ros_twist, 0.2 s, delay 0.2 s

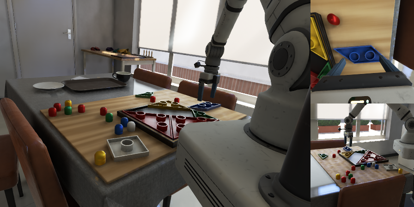R 591 -160 68, 0 0 -100, 42 -91 0, 104. Camera -200 398 321, 89 -33 -32, -32 -94 9

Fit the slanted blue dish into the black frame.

twist: {linear: {x: 0.000, y: 0.000, z: 0.000}, angular: {x: 0.00, y: 0.00, z: 0.00}}
gripper: {position: 0.104}
